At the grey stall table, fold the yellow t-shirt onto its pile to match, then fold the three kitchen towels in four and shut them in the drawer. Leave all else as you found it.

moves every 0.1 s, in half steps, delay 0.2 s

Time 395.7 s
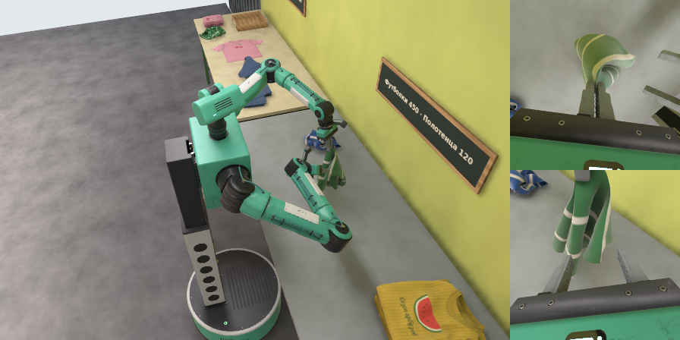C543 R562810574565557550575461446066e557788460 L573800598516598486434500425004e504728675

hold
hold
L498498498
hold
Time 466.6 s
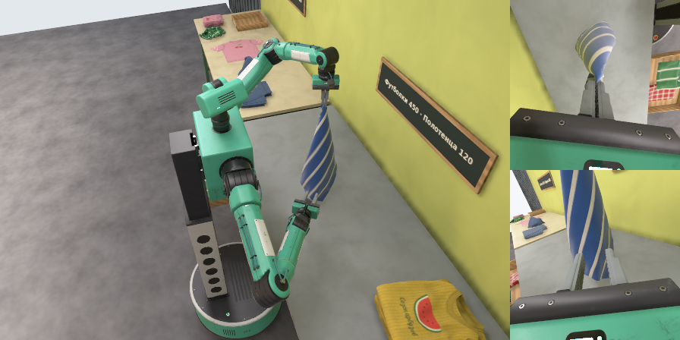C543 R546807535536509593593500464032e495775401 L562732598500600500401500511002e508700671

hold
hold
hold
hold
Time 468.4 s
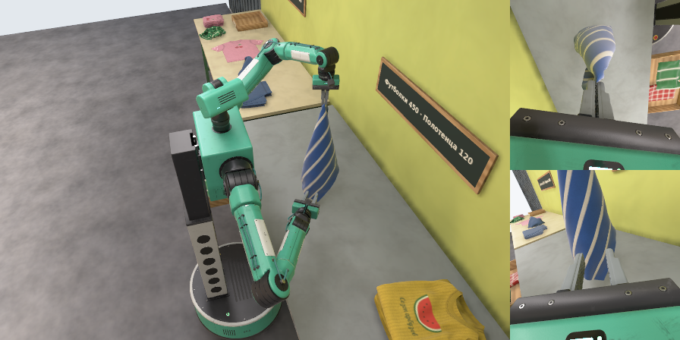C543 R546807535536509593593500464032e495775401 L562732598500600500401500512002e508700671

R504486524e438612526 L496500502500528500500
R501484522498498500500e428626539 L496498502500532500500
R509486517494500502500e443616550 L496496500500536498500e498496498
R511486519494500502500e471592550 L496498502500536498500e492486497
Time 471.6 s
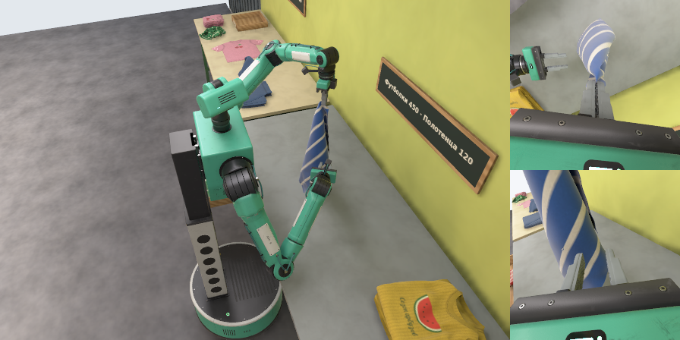C543 R565797571524526594597500475032e503839462 L562732598500600500544500590002e509703671

hold
hold
hold
R500498498
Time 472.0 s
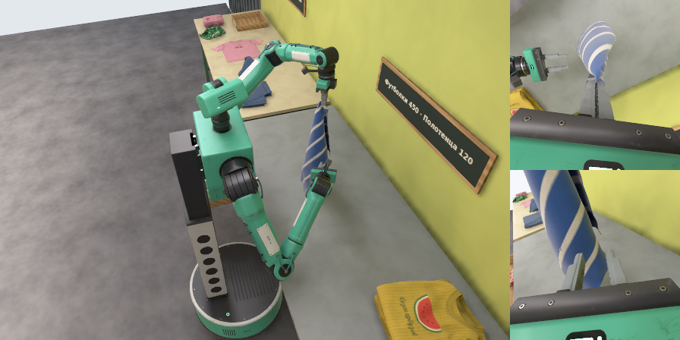C543 R565797571524526594597500475032e504839462 L562732598500600500545500589002e509703671

hold
hold
hold
hold
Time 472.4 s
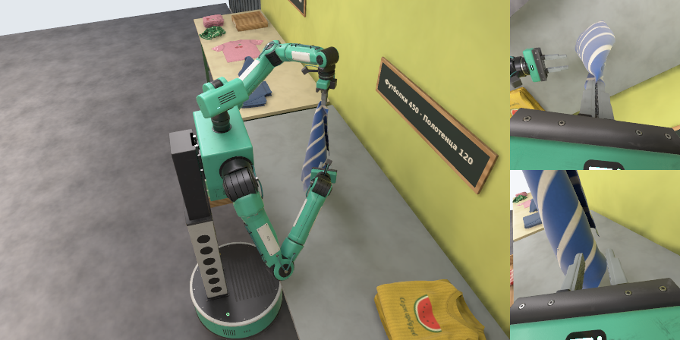C543 R565797571524526594597500475032e504839462 L562732598500600500545500589002e509703671

hold
hold
hold
hold
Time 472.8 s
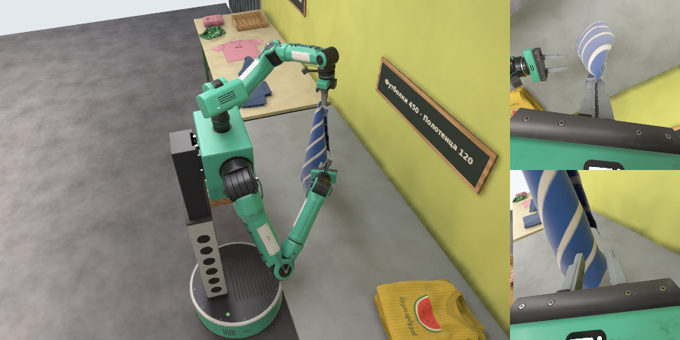C543 R565797571525526594597500475032e504839462 L562732598500600500545500589002e509703671

hold
hold
hold
hold
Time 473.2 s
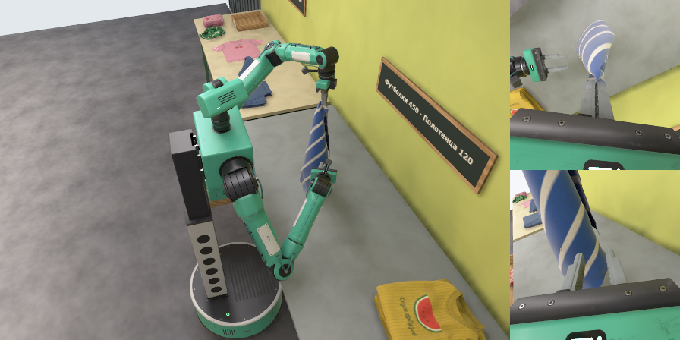C543 R565797571525526594597500475032e504839462 L562732598500600500545500589002e509703671

hold
hold
hold
hold
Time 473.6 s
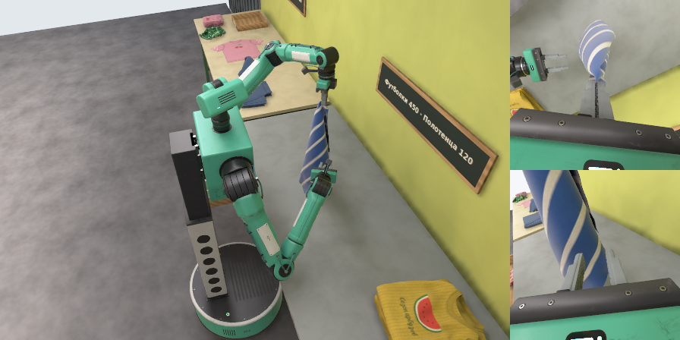C543 R565797571525526594597500475032e504839462 L562732598500600500545500589002e509703671

hold
hold
hold
R504500502500492500500
R514500505500484500500
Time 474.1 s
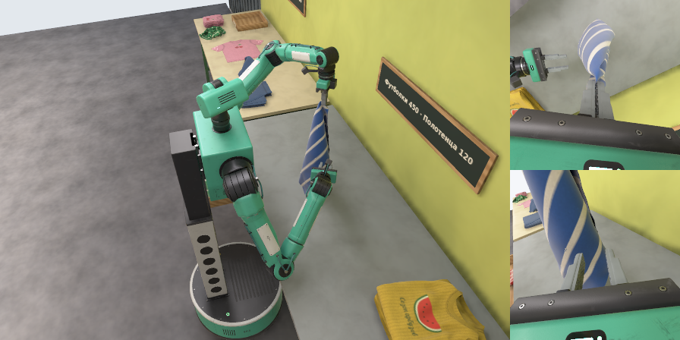C543 R565797571525526594597500475032e504839462 L562732598500600500545500589002e509703671

R524500504500476500500
R528500504500472500500
R530500506500470500500
R530500506500468500500
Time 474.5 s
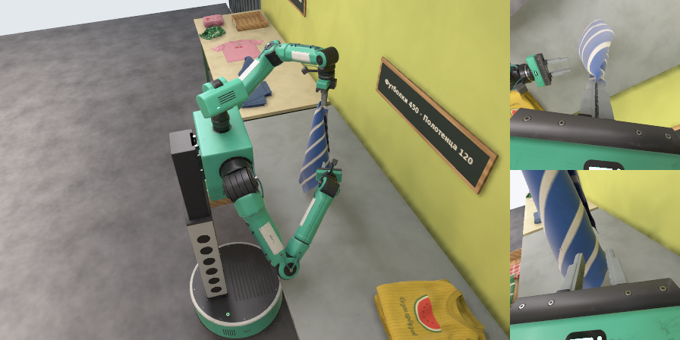C543 R569797571513526596599500487032e509836461 L562732598500600500545500589002e509703671

R532500506500466500500
R532498506500464500500
R531498510500466500500
R527500516500466500500
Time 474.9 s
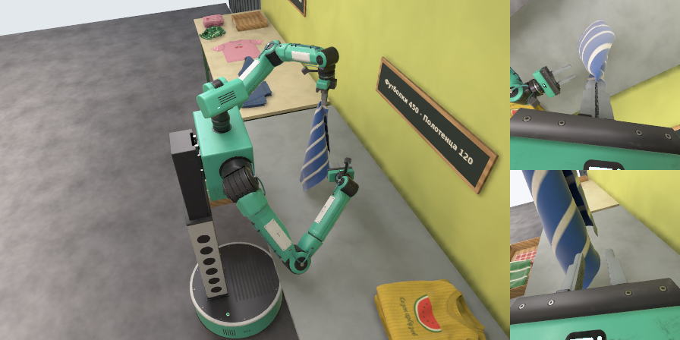C543 R576797572490526596599500511032e521831464 L562732598500600500545500589002e509703671

R518502527500466500500
R508500536500466500500
R505500542498466500500
R503502546498468500500
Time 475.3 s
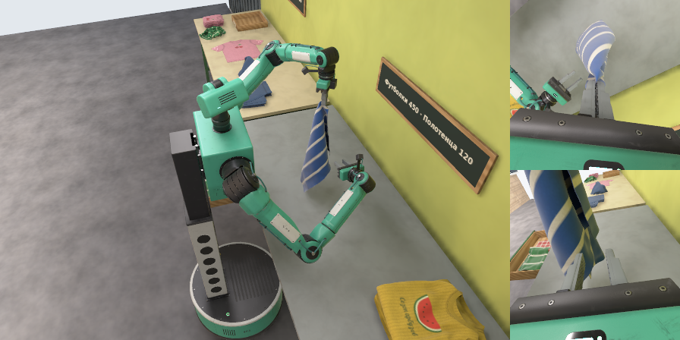C543 R582798577466525591594500535032e533825473 L562732598500600500545500589002e509703671

R497504546500472500500
R489506543500476500500
R482506537
R480506531500496498500
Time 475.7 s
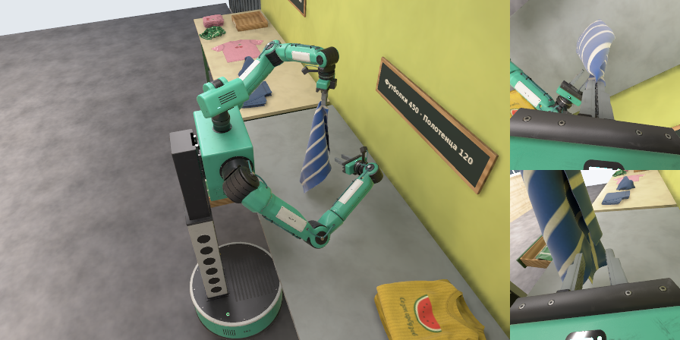C543 R582799586447526581584500555032e542818485 L562732598500600500545500589002e509703671

R485504517
R492500505
hold
hold
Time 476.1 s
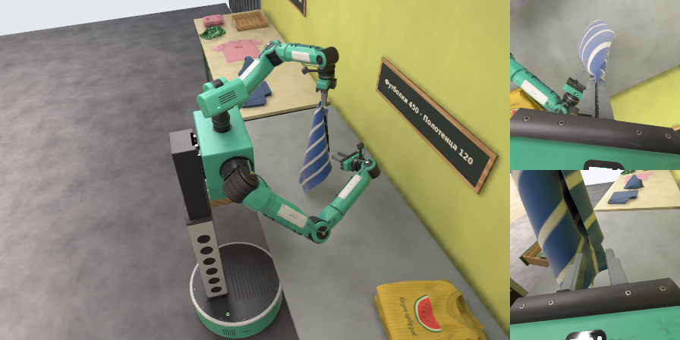C543 R580800592444526579581500558032e544817491 L562732598500600500545500589002e509703671

hold
hold
hold
hold
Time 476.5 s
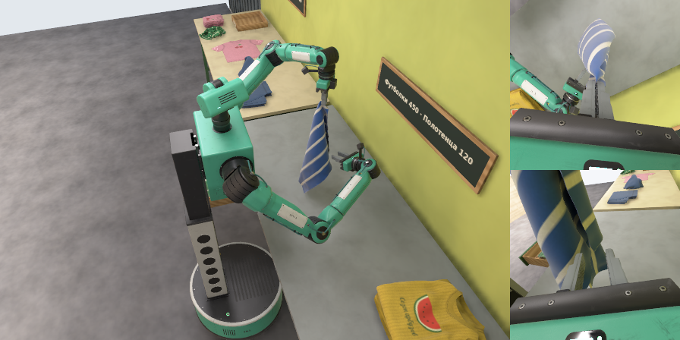C543 R580800591444526579581500558032e544817491 L562732598500600500545500589002e509703671

hold
hold
hold
hold
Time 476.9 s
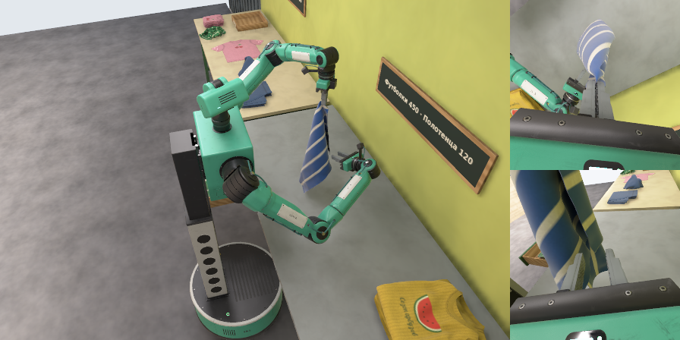C543 R580800591444526579581500558032e544817491 L562732598500600500545500589002e509703671

hold
hold
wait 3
R489498511
R479500521
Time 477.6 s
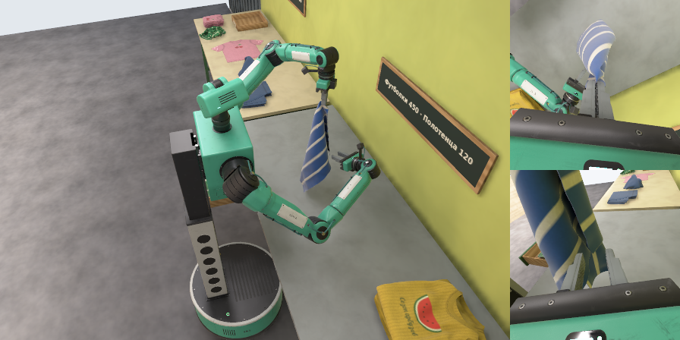C543 R580800591444526579581500558032e544817491 L562732598500600500545500589002e509703671

R476504526e492508523
R478506526
R480506523
R479506521
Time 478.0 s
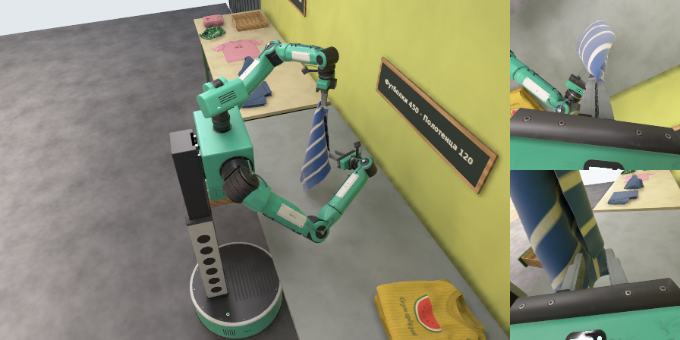C543 R577801596444526579581500558032e543818493 L562732598500600500545500589002e509703671

R481504521
R483504521
R483504519
R485504515
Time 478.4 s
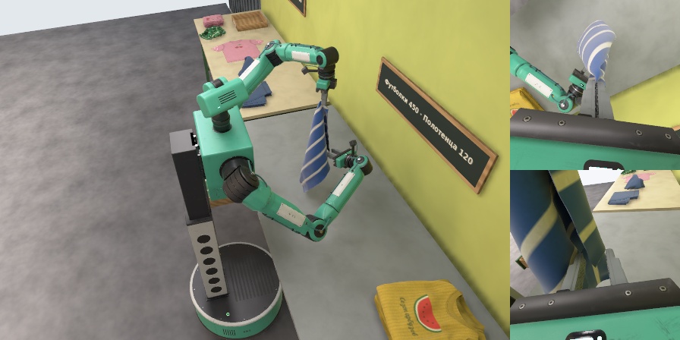C543 R573802601444526579581500558032e541820495 L562732598500600500545500589002e509703671

R491502509
hold
hold
hold
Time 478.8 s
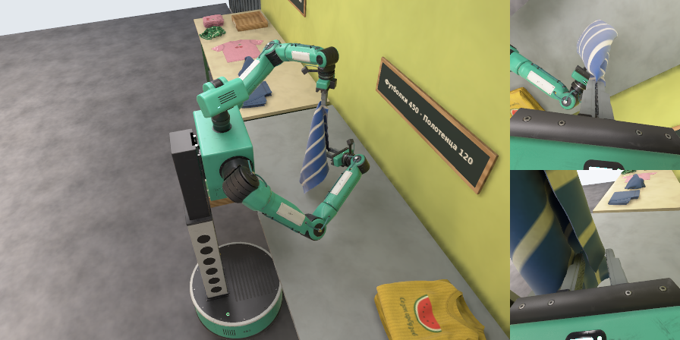C543 R571803603444526579581500558032e540821497 L562732599500600500545500589002e509703671

hold
hold
hold
hold
hold
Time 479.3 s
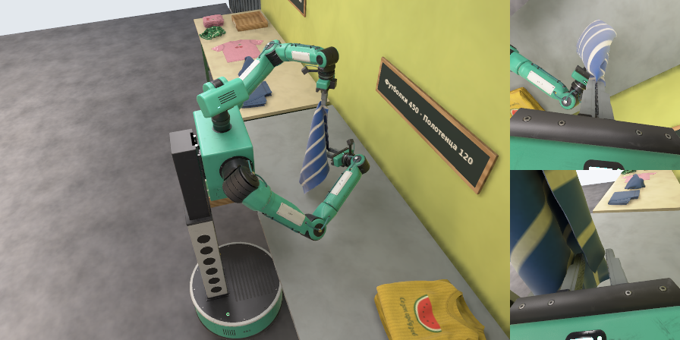C543 R571803603444526579581500558032e540821497 L562732598500600500545500589002e509703671

hold
hold
hold
hold
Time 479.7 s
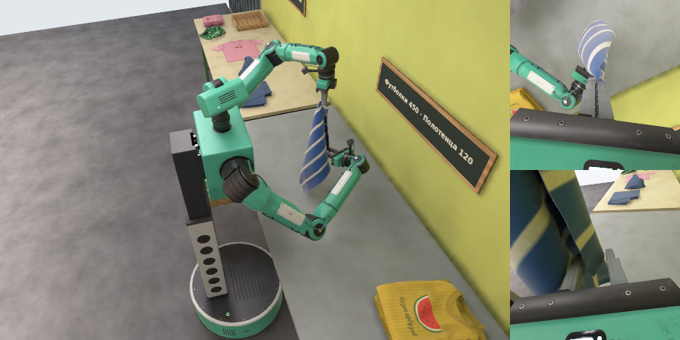C543 R571803603444526579581500558032e540821497 L562732598500600500545500589002e509703671

hold
hold
hold
hold
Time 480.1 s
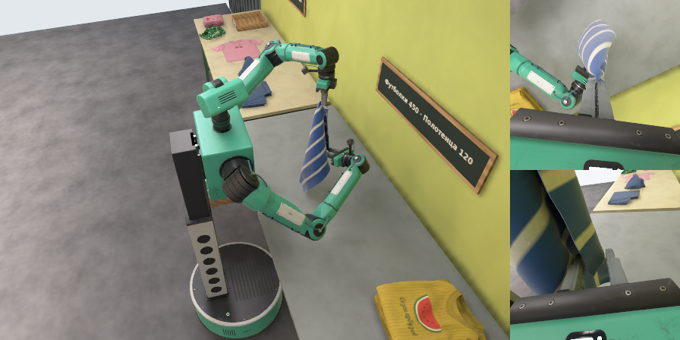C543 R571803603444526579581500558032e540821497 L562732598500600500545500589002e509703671

hold
hold
hold
hold
hold
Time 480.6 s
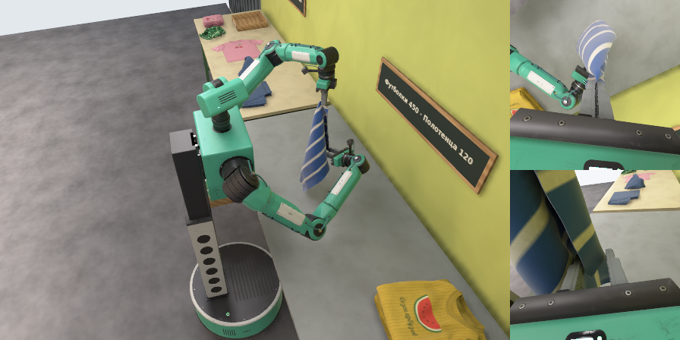C543 R571803603444526579581500558032e540821497 L562732598500600500545500589002e509703671

R498498498500500500484
hold
hold
hold
hold
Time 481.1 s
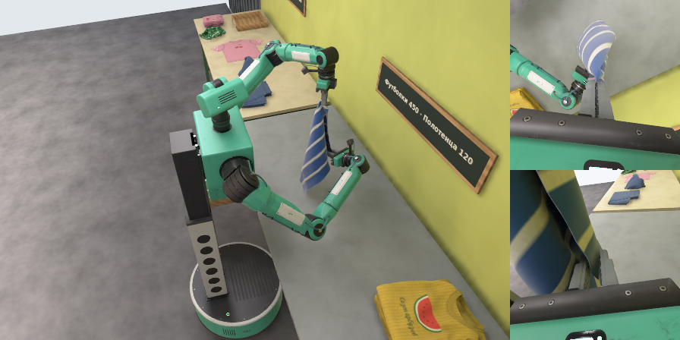C543 R571803603444526579581500558016e540821497 L562732598500600500545500589002e509703671

hold
hold
hold
hold
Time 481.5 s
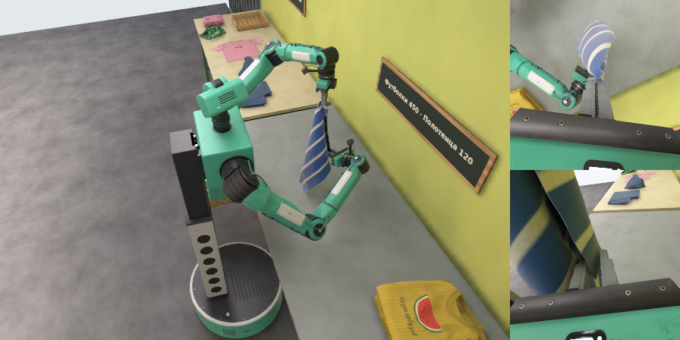C543 R571803603444526579581500558016e540821497 L562732598500600500545500589002e509703671

hold
hold
hold
hold
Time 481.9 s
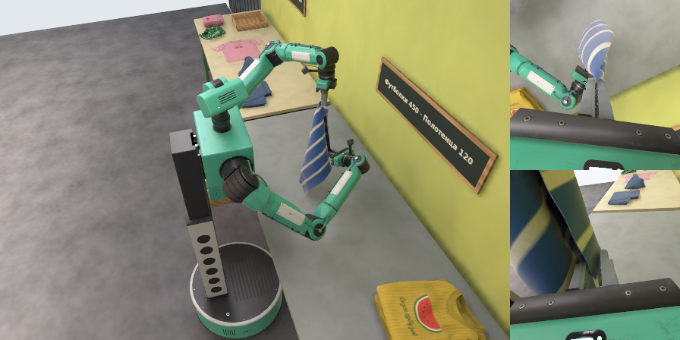C543 R571803603444526579581500558016e540821497 L562732598500600500545500589002e509703671

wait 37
R498498498500500500492
R498498498500500500492
R498498500500500500495
hold
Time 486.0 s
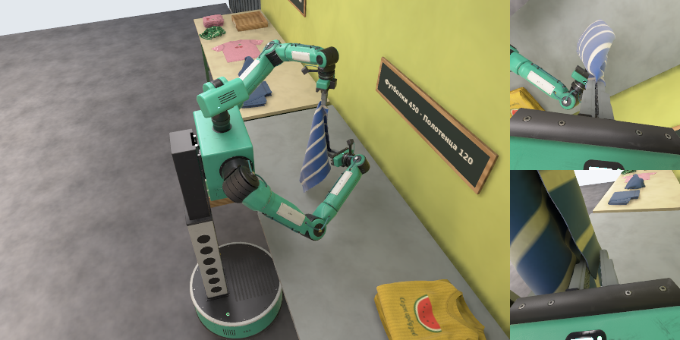C543 R571803603444526579581500558010e540821497 L562732598500600500545500589002e509703671

hold
R496498498
hold
hold
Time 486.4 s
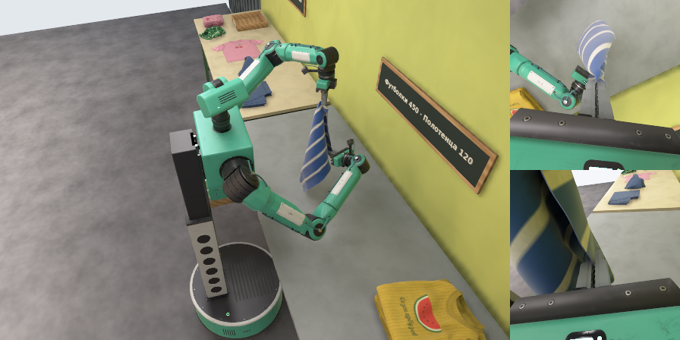C543 R571803603444526579581500558002e540821497 L562732598500600500545500589002e509703671

hold
hold
hold
hold
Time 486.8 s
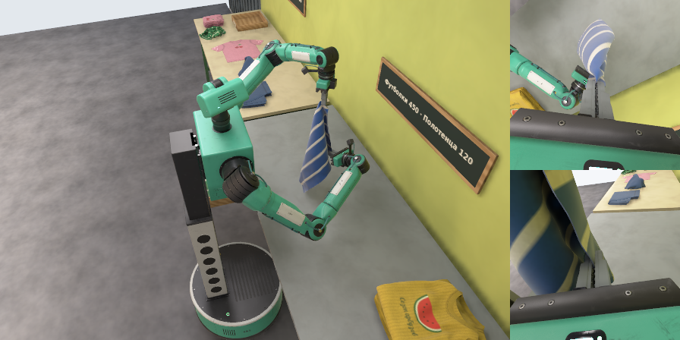C543 R571803603444526579581500558002e540821497 L562732598500600500545500589002e509703671

hold
hold
hold
hold
hold
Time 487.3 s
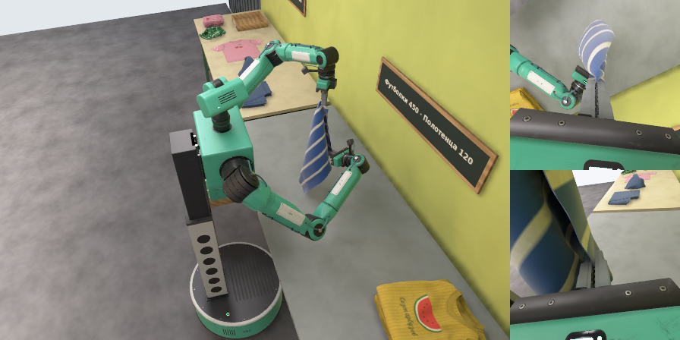C543 R571803603444526579581500558002e540821497 L562732598500600500545500589002e509703671

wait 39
R503498486496502496500 L500498502500496498500
R506496472494504494500 L502498506500494498500
R511494459489506493500 L503498508500492498500
R513492453487506491500 L505498508502490500500e498496498
R514490447485506489500 L505500510502488500500e498496498
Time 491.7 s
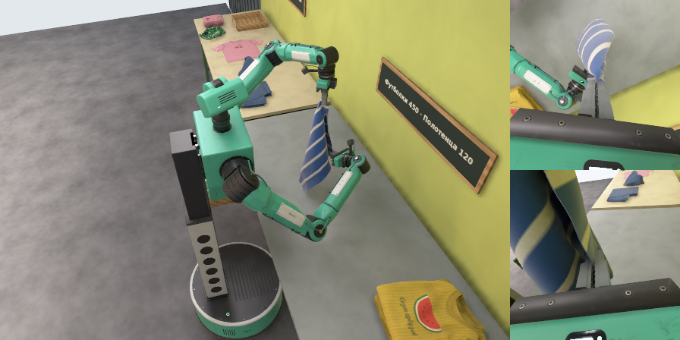C543 R572803601446529579582500557002e541820494 L562732599500600500543500590002e509703672

R516486445485508491500 L507500512500488500500e498500502
R516484445483508491500 L507502512500488500500
R516482447483508489500e514478463 L507502514500488500500
R516478447483506489500 L505502514500488500500
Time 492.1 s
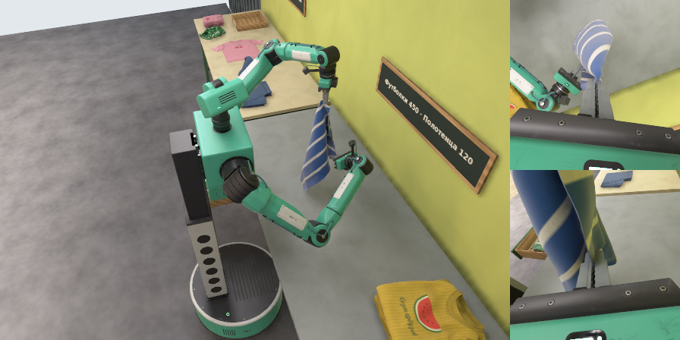C543 R575801590452540578585500552002e543817485 L564732601500600500535500594002e508702672

R517476449483508489500 L505502514500488500500
R515472451483508491500 L505504514500488500500
R515472451483508491500 L507504512500488500500
R515468453483508491500 L507504512500488500500
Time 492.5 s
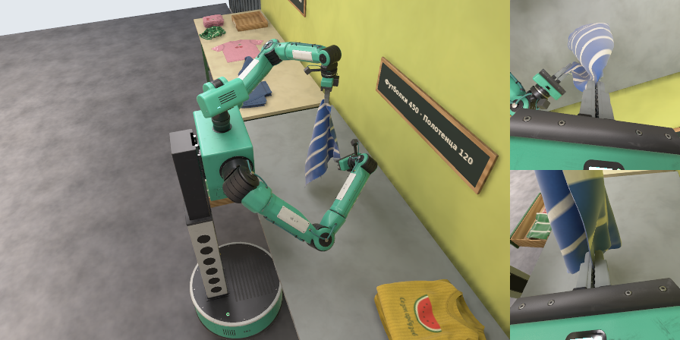C543 R579797579460553575588500547002e546812476 L566733604500600500527500596002e507702673

R513468455481508491500 L507506512500488500500
R513464459481506491500 L505506514500488498500
R513462459481506491500 L505506514500486498500
R513462461483508493500e519464489 L505506514500486500500
